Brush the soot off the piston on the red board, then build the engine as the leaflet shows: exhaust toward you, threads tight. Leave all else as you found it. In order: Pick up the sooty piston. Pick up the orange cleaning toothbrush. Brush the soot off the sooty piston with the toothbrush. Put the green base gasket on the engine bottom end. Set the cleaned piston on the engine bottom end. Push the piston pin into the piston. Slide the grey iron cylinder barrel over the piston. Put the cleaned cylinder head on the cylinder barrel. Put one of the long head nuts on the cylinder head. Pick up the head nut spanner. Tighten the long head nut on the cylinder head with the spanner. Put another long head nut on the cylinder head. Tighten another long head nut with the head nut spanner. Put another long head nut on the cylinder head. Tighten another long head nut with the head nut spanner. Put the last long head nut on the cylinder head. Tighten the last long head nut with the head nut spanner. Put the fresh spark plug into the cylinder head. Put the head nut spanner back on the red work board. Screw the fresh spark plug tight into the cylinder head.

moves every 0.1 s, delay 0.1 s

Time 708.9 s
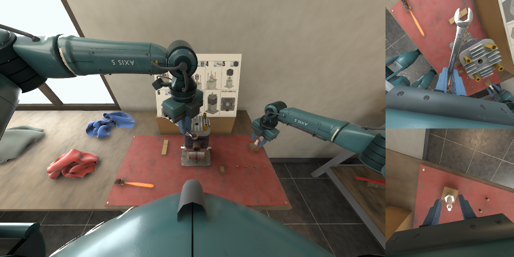C546 R582637354499600499551500414042e610560288 L493579323500600500569500572012e420519306 E500546

R500508500
hold
R500500500
hold
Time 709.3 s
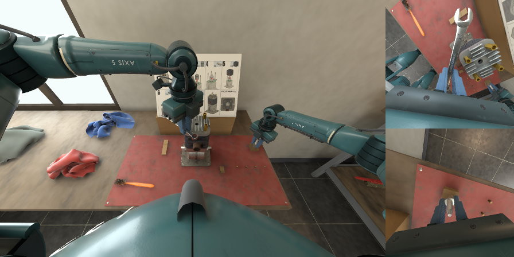C546 R582640354499600499551500414020e609562288 L493579323500600500569500572012e420519306 E500546

hold
hold
hold
R500490500 L509500496
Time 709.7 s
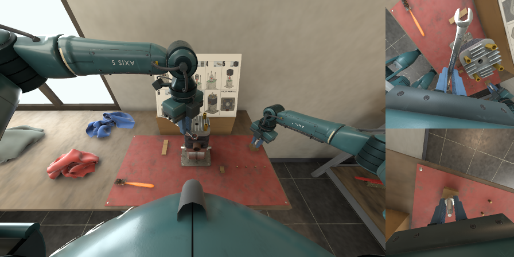C546 R582640354499600499551500414020e609562288 L493579323500600500569500572012e420519306 E500546

R500479500 L520501492
R501471499500499500500 L534502487
R501468498500497500500 L544503484499500499500
R502468496500493500500 L547504483
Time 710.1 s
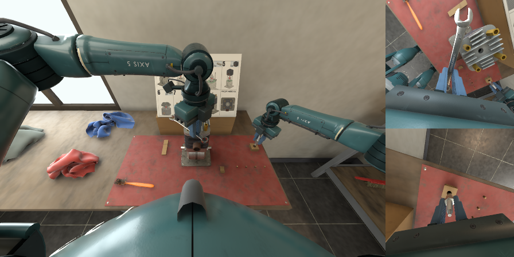C546 R582631354500600499552500414020e611559287 L503580319500600500569500572012e427519308 E500546

R503469493500488500500 L543504485499500499500
R506466489499483500500 L532506489
R507461487499479500500 L519508493
R508457485500475500500 L507512498
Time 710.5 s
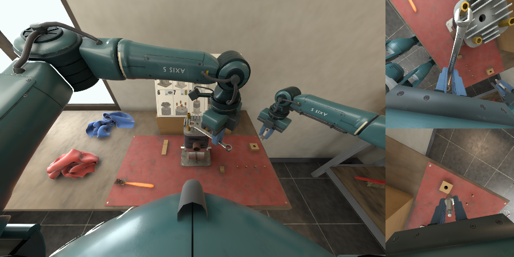C546 R584617351500600499568500426020e615553284 L519582314501600498569501572012e443520310 E500546

R508454484500473500500 L500515501
R508459485499476500500 L498511501
R506466488499480499500 L498504501
R504476492500486500500
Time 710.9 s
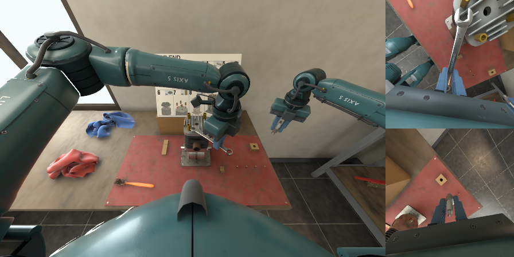C546 R588599345500600499589500455020e621546278 L520587314501600498569500572012e445523311 E500546

R503484495500491500500
R502492497
hold
R500500500500500500500
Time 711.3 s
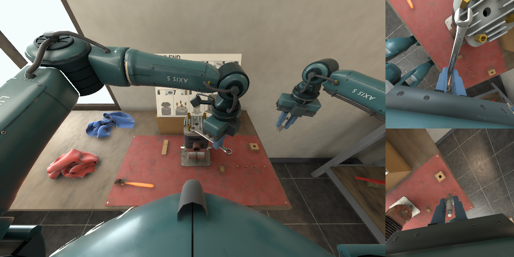C546 R589593342500600499594500465020e623543276 L519587314501600498569500572012e445522311 E500546

hold
hold
hold
L499500500
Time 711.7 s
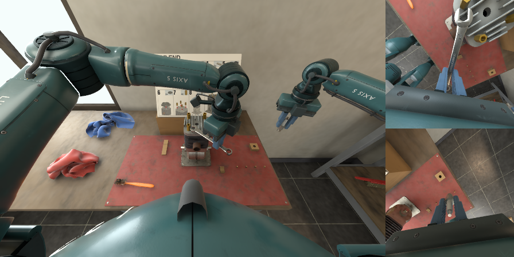C546 R589593342500600499594500466020e623543276 L519587314501600498569500572012e445522311 E500546

L497500501
L496500502
L495500503
L495500503
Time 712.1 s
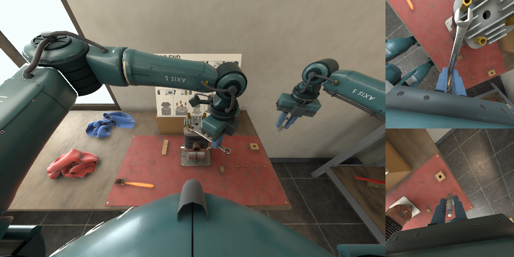C546 R589593342500600499594500466020e623543276 L518587315501600498569500572012e444522311 E500546

L495499503
L494499503
L492500504
L491500505500498501500
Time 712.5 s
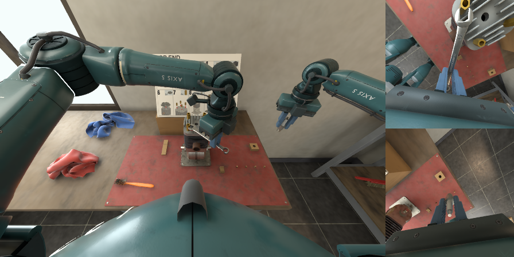C546 R589593343500600499594500466020e622543276 L517587315502600498571500571012e442523311 E500546

L502500498500500500500
L506500495500500500500
hold
L500499500
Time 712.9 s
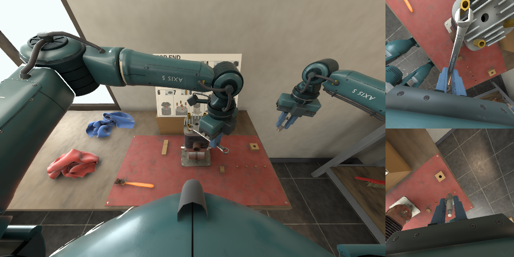C546 R589593343500600499594500466020e623543276 L517587315502600498571500571012e442523311 E500546

hold
hold
L500500499499498501500
L500500499497496502500
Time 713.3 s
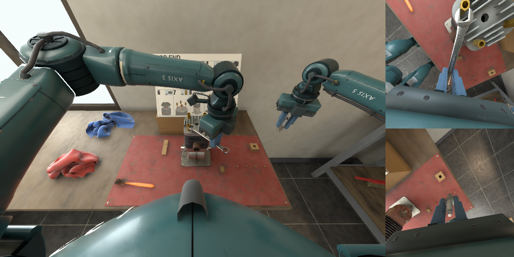C546 R589593342500600499594500465020e623543276 L517587315502600498571500571012e442523311 E500546

L500500498496496503500
hold
L499500498
L497500499
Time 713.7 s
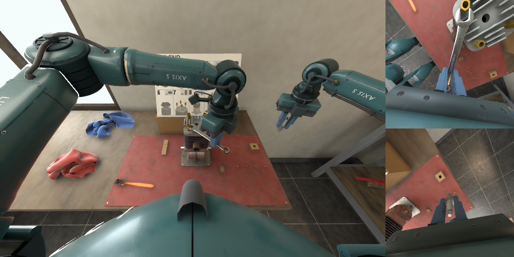C546 R589593342500600499594500465020e623543276 L517587315499600495569504572012e444523311 E500546

L495500500
L494500501
L494500501
L495500500
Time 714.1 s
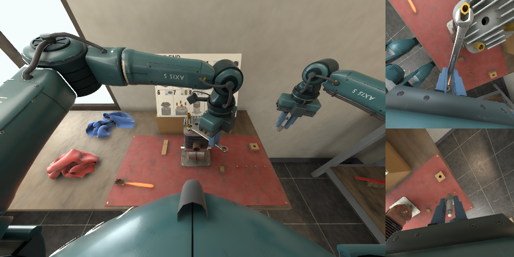C546 R589593342500600499594500466020e623543276 L516587316499600495569504572012e443523311 E500546

L495500500
L494500501
L494500501
L495500500
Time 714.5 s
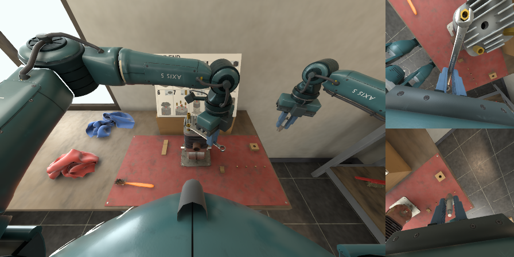C546 R589593342500600499594500465020e623543276 L515587317500600495569504572012e441523311 E500546

L495500501
L495501501
L495501501
hold
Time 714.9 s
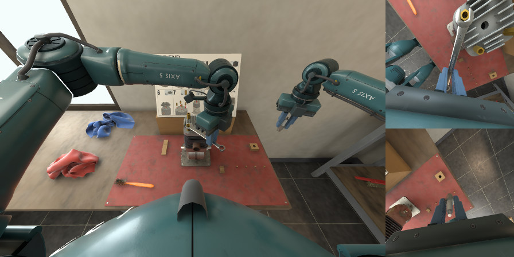C546 R589593343500600499594500465020e622543276 L514587317500600495570504572012e440523311 E500546

hold
L493501496500502501500
L490501492500508501500
L486500489499513501500
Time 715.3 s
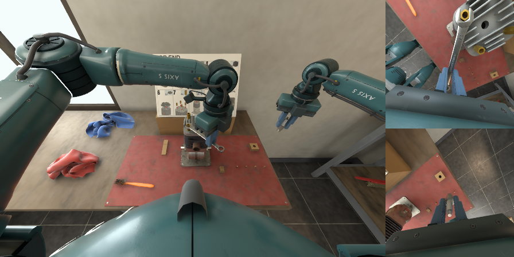C546 R589593342500600499594500465020e622543276 L513587316500600495573503568012e440523311 E500546

L484500487499516502500
L481500487499517502500
L480500488499517502500
L479500489498517502500
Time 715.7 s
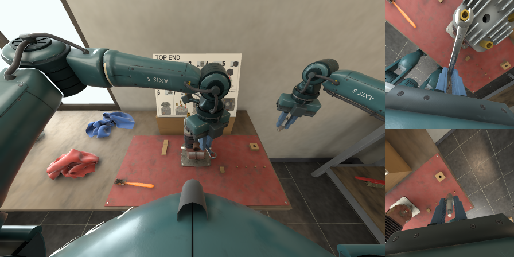C546 R589593342500600499594500465020e622543276 L508587312499600496588503548012e435523310 E500546

L478500490498517502500
L478500492499517502500
L477500493499517502500
L476499494499518503500
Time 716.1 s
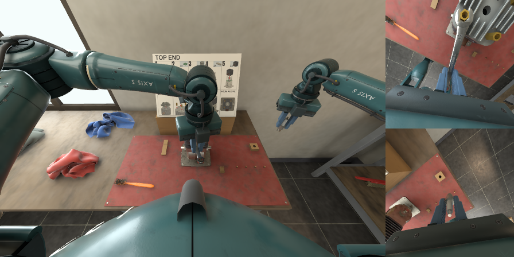C546 R589593342500600499594500465020e622543276 L501587309498600497597503523012e428524309 E500546

L476499496499518503500
L475499497499518503500
L475500499499517503500
L475500500499517502500
